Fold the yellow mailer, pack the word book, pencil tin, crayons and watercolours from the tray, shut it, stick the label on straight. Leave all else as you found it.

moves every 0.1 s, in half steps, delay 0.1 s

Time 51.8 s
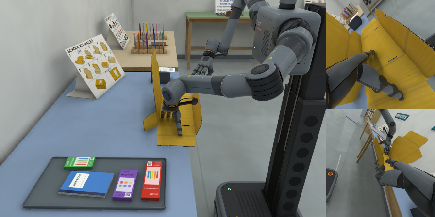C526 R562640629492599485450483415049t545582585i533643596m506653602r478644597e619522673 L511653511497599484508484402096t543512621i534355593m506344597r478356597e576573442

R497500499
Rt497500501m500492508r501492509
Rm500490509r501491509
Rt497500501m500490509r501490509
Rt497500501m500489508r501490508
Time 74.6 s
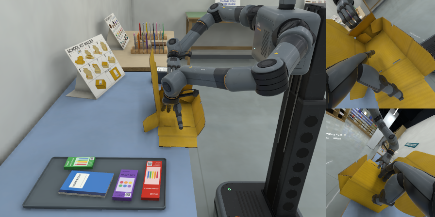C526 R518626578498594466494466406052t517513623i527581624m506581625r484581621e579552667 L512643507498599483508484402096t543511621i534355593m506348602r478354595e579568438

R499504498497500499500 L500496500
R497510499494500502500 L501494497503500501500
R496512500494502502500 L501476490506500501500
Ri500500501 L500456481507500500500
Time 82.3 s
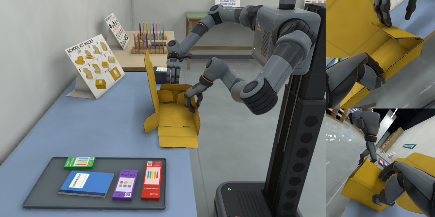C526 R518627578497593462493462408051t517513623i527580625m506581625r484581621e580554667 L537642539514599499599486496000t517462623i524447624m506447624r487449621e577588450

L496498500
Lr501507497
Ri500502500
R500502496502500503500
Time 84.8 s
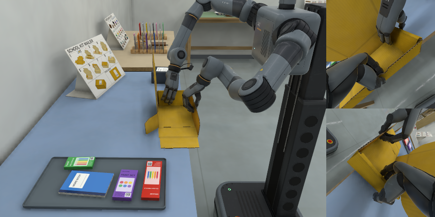C526 R509645575466592520500521402046t517519623i527584625m506580624r485574621e557533641 L536642540517599500598483496000t517462623i524447624m506448624r487450621e576587450

Rt500503500r500495500
Rt500503500i500501500r500501500
Rt500503500
Rt500503500
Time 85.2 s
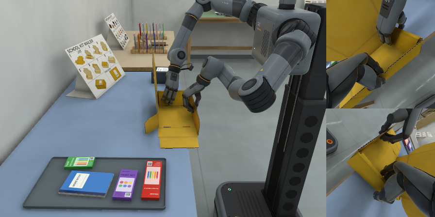C526 R509646575465592520500521402043t517522623i527584625m506580625r485572621e557533641 L536642540517599500598483496000t517462623i524447624m506448624r487450621e576587450

Rt500503500
Rt500503500
Rm500500499
Rt499503500
hold
Rt500502500i500501500 Lt503476490m500505498
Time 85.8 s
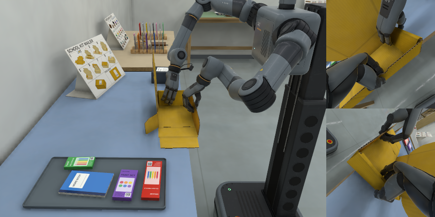C526 R509646575466592520500521402039t517527623i527585625m506580624r485573621e557533641 L536642540517599500598483496000t517462623i524447624m506448624r487450621e576587450

Rt500502500
hold
R499500503497500499500t500502500i500501500m500500501
R499500503496500500500
R500500504493500500500t500502500
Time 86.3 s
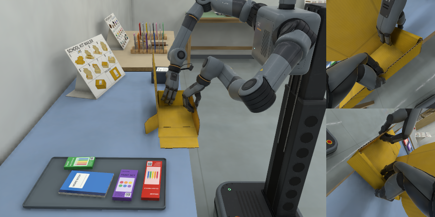C526 R509646575466592518500520402037t517530623i527587625m506581625r485573621e557534642 L536642540517599500598483496000t517462623i524447624m506447624r487450621e576587450

R500498504488500500500t500502500
R502500506486500500500t500502500i500501500m500499499
R500498507484500501500t500502500
R500498507483500499500t500502500
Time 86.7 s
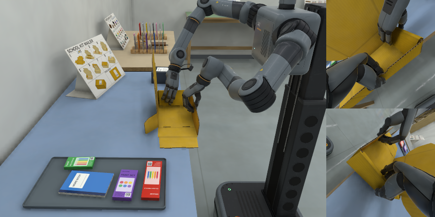C526 R509645575466593510501511401036t517532623i527587625m506582625r485574621e561540649 L536642540517599500598483496000t517462623i524447624m506447624r487450621e576587450

R500496507483500499500
R500498507484500501500t500499500m500499500
R498498508484500501500t501507498i500495500m500497500r500505500
R497498507484500501500t501514495i499491500m500495499
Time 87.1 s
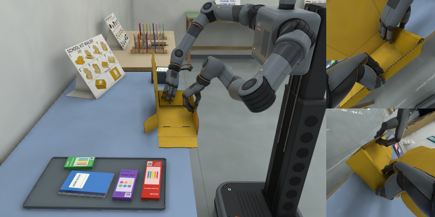C526 R509645576466594499501499400035t517533623i527588625m506582624r485575621e568550658 L536642540517599500598483496000t517462623i524447624m506447624r487450621e576587450

R497498507487502501500t501510497i500494500m500496500 L500500500
R500498504491502501500t501508497i500494500m500495499r500498500 Li499512495m500506497
R500496500494500499500t501507498i500495500m500494499r500498500
R500498500497500499500t501508498i500494500r500498500
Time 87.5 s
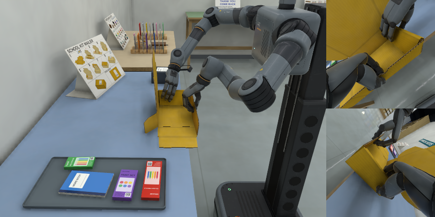C526 R509644577466594491500490400024t517540621i527582625m506579624r485578621e573557662 L536642540517599500598483496000t517462623i524447624m506447624r487450621e576586450

Rt501509497i500495499m500494499r500497500
Rt501511496i500494499m500493499
R502498499t502512496i500494499m500493499r500497499
Rt502513496m500493499r500497499
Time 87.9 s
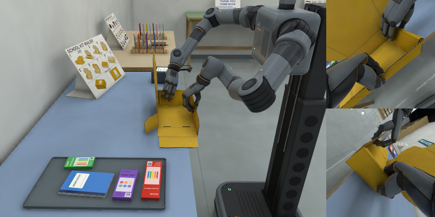C526 R509644577466594490500490401018t517542621i526577624m506576624r485575621e573558662 L536642540517599500598483496000t517462623i524447624m506448624r487450621e576586450

Rt502514495i500494500
R502496499496500500500t503516494i500493499m500492498r500498500
R502494499491500501500t503517493i500492499m500491498
R501494502490500499500t503518492i500492498m500490497r500497500
R501494502490500499500t504519491i500491498
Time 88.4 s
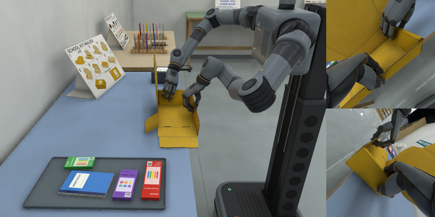C526 R509644577466593487500487401017t516542622i526576625m506575625r485575621e575559663 L536642540517599500598483496000t517462623i524447624m506448624r487450621e576587450

R501492502491500501500t504520491m500490497
R501492502491500501500t504521491m500489497r500496499
R501494502490500499500t504522490i500491499
R499496503491500501500
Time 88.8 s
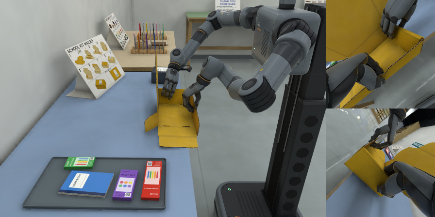C526 R509642577466592481501480402016t516543622i526575624m506575625r485575621e578563665 L536642540517599500598483496000t517462623i524447624m506448624r487450621e576587450

hold
hold
R500496500497502499500
Rt505521490m500488496
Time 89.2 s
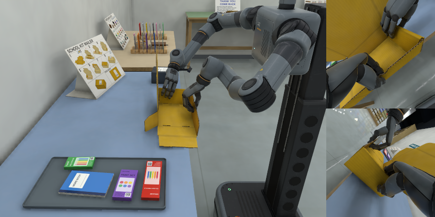C526 R509642578466591478501477403016t516543622i526575625m506576625r485576621e580565666 L536642540517599500598483496000t517462623i524447624m506447624r487450621e576587450

hold
hold
R501502494512500500500t503511496i500495499m500494498r500497500
R501504490524500501500t499500500i500501500m500499500r500499500
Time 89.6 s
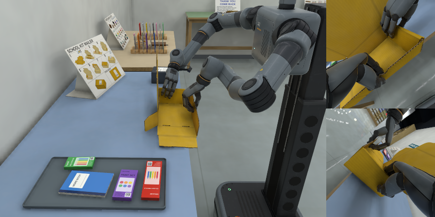C526 R509642578466592479501478403016t516543622i526575625m506576625r485576621e580565666 L536642540517599500599483496000t517462623i524447624m506448624r487450621e576587450

R500502486529500501500t500499500m500501500r500501500
R501504487531500500500t500499499i500502500m500502500r500503500
R500504488531502500500m500502500
R500504493528502499500t500502499r500501500
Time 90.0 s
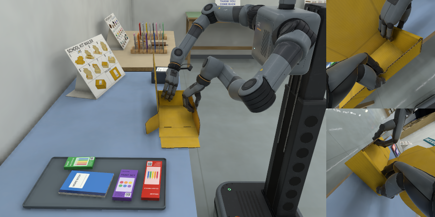C526 R509643576466594499501499400023t515538623i526578625m506577625r485577621e570552660 L536642540517599500598483496000t517462623i524447624m506448624r487450621e576587450

R501502497519500500500m500501500r500498500
Rt501504499r500496500
Rt501505499m500499500r500496500
Rt501505498m500498500r500496500
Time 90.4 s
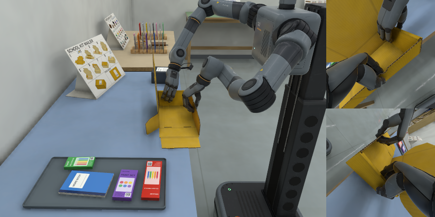C526 R509644575465593510500510401024t515538623i526579625m506578625r485575621e563541651 L536642540517599500598483496000t517462623i524447624m506448624r487451621e576587450

Rt501505498m500496500r500496500
R500502500502500499500t502497500i500499500m500499499
R500506496509500499500t503505499i500494500m500497499r500500499
R501510494514500500500t503516494i499489498m500495498
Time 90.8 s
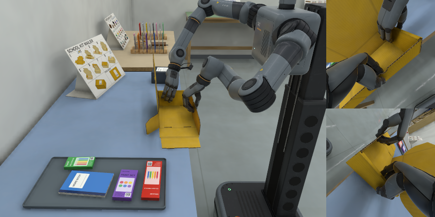C526 R509644576466593511500511401024t516537622i526578625m506576625r485571621e562541651 L536642540517599500598483496000t517462623i524447624m506448624r487451621e576587450

R500508496514500500500t503525489i499485497m500492498r500498500
R500508496512500500500i499488498r500497500
hold
Rr500499500
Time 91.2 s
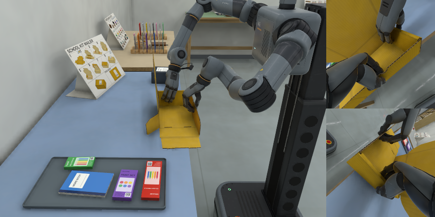C526 R509645575465592519500520402020t516538622i526575624m506574623r485570621e558534643 L536642540517599500598483496000t517462623i524447624m506448624r487451621e576587450

Rr500501500
hold
hold
Rr500499500
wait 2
R501508502499500498500
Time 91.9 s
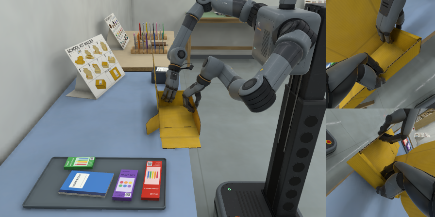C526 R509645575465592518500520402020t516538622i526575624m506574624r485570621e558534642 L536642540517599500598483496000t517462623i524447624m506448624r487451621e576587450

R501508502496500498500
R502506503493498500500
R500504504490498499500
R500504504487500499500
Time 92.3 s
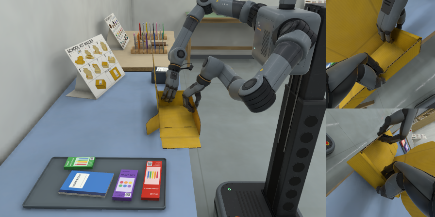C526 R509645575465593513500514401019t516539622i526575624m506574624r485570621e560537646 L536642540517599500598483496000t517462623i524447624m506448624r487451621e576587450

R500502504486500500500
R502502503484500501500t503521491r500497499
R502500506484500501500i499488498m500493499r500495499
R502498506486498500500
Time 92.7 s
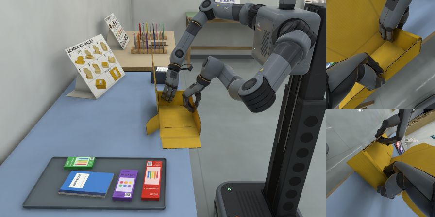C526 R509645576466594503500503400016t515542621i526574624m506574624r485572621e565546655 L536642540517599500598483496000t517462623i524447624m506448624r487451621e576587450

R500496504486500500500m500492498r500494499
R500496504486500500500i499488498
R500498504487500501500t504519492r501493498
R499498503491500501500m500493498
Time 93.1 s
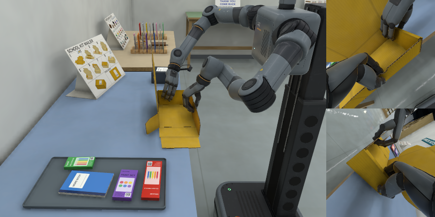C526 R509644577466594493501493400012t515544621i526572624m506572624r485571621e571555661 L536642540517599500598483496000t517462623i524447624m506448624r487451621e576587450

R501498502496500500500m500493498
Rm500492498
Ri500491497
Rt504517492
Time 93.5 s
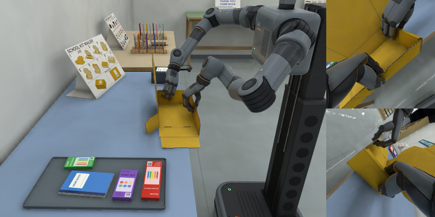C526 R509644577466594490501490400008t515546620i526569624m506570624r485571621e573558662 L536642540517599500598483496000t517462623i524447624m506448624r487451621e576587450

hold
Rr500493498
R502500499498502501500i500493499
R500498500496502500500t504516493
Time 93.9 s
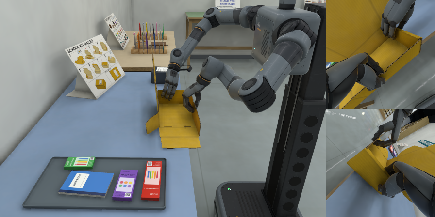C526 R509644577466594490501490401006t515546620i525568623m506569624r485570621e573558662 L536642540517599500598483496000t517462623i524447624m506448624r487451621e576587450

R501494502491500501500
R501492502488500500500t504517493i500493498m500494498
R501494502490500499500i500493498m500493498
R501494502490500499500
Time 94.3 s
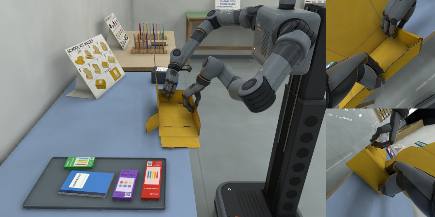C526 R509643577466593485501484401004t515547621i525566624m506568624r485570621e576561664 L536642540517599500598483496000t517462623i524447624m506448624r487451621e576587450

R501494502489502502500t504517492
R501494502491502501500
R499494503493502500500
Ri500494498
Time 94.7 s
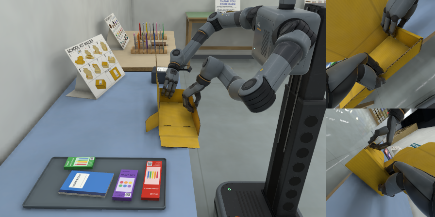C526 R509642577466592479501478402004t514547621i525566624m506569624r485571621e579564666 L536642540517599500598483496000t517462623i524447624m506448624r487451621e576587450

R500498500496500500500i500494498
Ri500494498m500493497
hold
Rt504516493
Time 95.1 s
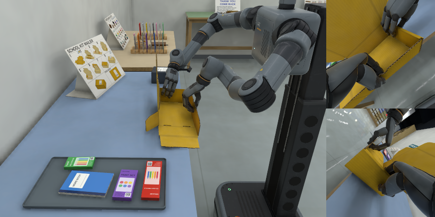C526 R509642578466591477501476403004t514547621i525566623m506569624r485571621e580565666 L536642540517599500598483496000t517462623i524447624m506448624r487451621e576587450

hold
R499498498500502500500
R500502496510502501500t505516493
R500504493519502500500
R500504493522502500500
R500506493523502499500i500494499
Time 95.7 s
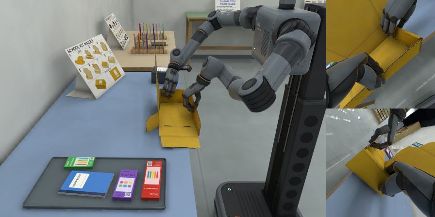C526 R509643577466593484501484401004t515547621i525566623m506568624r485571621e576561664 L536642540517599500598483496000t517462623i524447624m506448624r487451621e576587450

R502506492523500499500t504517492m500493497r500493498
R502506492523500499500
R502506492521500499500t504518492i500493498m500493498
R501504494517500501500i500493498r500494498
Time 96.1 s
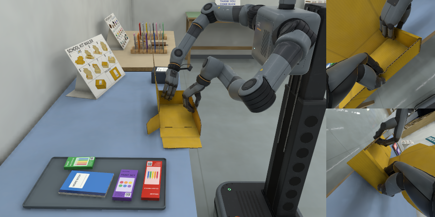C526 R509644576466594501501501400004t515546621i525566624m506568623r485569620e567549657 L536642540517599500598483496000t517462623i524447624m506448624r487451620e576587450

R503504498512500500500i500494498
R502504499t504520491i500494499r500495499
Ri500494499
Ri500494499
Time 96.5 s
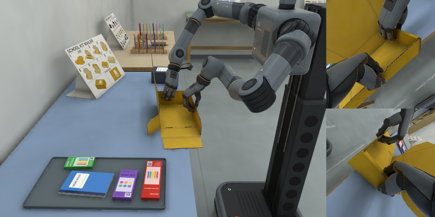C526 R509645576466594509501510401005t515545622i525566623m506567624r486567620e563543652 L536642540517599500598483496000t517462623i524447624m506448624r487451620e576587450

hold
hold
R500504500500500514500
R498504501499498529500
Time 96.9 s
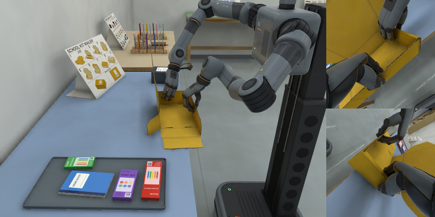C526 R509645576465593509501510400005t515546622i525566624m506567624r486567620e563543652 L536642540517599500598483496000t517462623i524447624m506448624r487451620e576587450

R495504503498498534500
R492502503496498535500i500493498m500492497
R492500503496498535500i500492498r500494498 Lt503477490i499514494r500505497
R493500504498498537500i500492498
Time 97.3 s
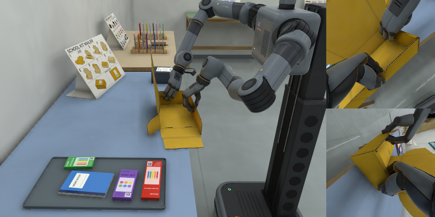C526 R507644576443582506501508400004t515546622i525567624m506568624r486568621e565543654 L536642540517599500598483496000t517461623i524446624m506448624r487451620e576587450

R492502505498498537500
R490502506498498534500e502520503
R492500505498500523500e501514502 Li499515493m500506496r500503498
Re500506500
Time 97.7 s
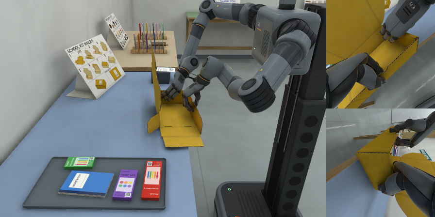C526 R506644576425566503502506400004t515547621i525567624m506568624r486568620e565546655 L536642540517599500599483496000t517461623i524446625m506448624r487452620e575587450

hold
hold
R493506504t503514494i501494499m500492497
R493512504t503511496i501496500m500493498r500495498
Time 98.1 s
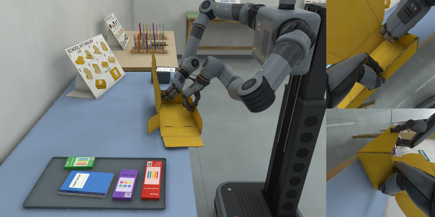C526 R506644576424565502502505400004t515547621i525567624m506568624r486568620e565546655 L536642540517599500599483496000t518461623i524445625m506447624r487451620e575587450

R493514504t503508497i501497500m500494498
R493514504t502507498i501498500m500495498r500496499
R494512506t502506498i501498500
Ri501498500r500497499 Lt501478491i499516493r500502499
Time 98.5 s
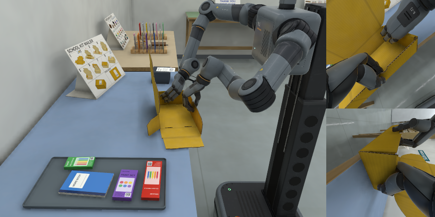C526 R506646575423564502501505400006t515546622i525568624m506568624r486568620e565548655 L536641540517599500599483496000t518461623i524445624m506447624r487451620e575587450

Ri501498500
Ri501498500r500497499
R495510508t502506498i501499500m500496499
R495514508i501499499
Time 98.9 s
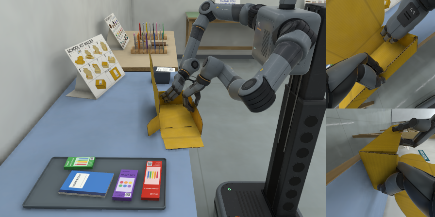C526 R506646575424564502501505400006t515545622i525568625m506568624r486568620e565548655 L536642540517599500599483496000t517461623i524445625m506447624r487451620e575587450

R495518508i501498499
R495518508i501498500r500498500
Ri501499500
Rt503508497i500496499m500497500r500500501
hold
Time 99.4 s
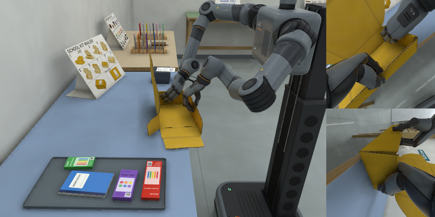C526 R506646575424565502501505400006t515545622i525568624m506568624r486568620e565549655 L536641540516599500599484496000t517461623i524445625m506447624r487451620e575587450

R497514507t502506498i500497500m500498500
R500500507501500497500t501502499i500499500m500499499
R505484508502500492500t500499500i500501500m500500499r500500499
R507470507501502490500t500498500i500501500m500501500r500501499e510468508
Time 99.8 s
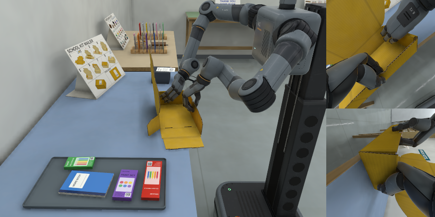C526 R506646576425566503501505400007t515545622i525568624m506569624r485569621e565548655 L536642540517599500599483496000t517461623i524445625m506447624r487451620e575587450

R509458504500502488500t499498500i500502500m500502500r500502500e513462509
R514454503498502485500t500497500i500503500m500502500r500503500e519462514
R517450504493504481500t500492500i501506500m500505500r499506500e526464519
R519440504488508474500t501480501i501511500m500511500r499511500e537468529
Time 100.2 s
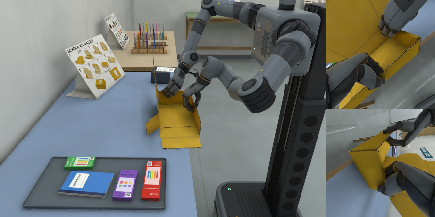C526 R508638577431573503500505400011t515543622i526571624m506571624r485571620e568541657 L536642540517599500598483496000t517461623i524446624m506447624r487450620e576587450

R524430504484512467500t501474501i501515500m500516500r499514501
R527422504480514465500t501474501i502517501m500518501r499516501
R528426506479514466500t501478500i502516500m500518500r498518500
R517452504485510476500t501480500i501514500m500517500r498517500
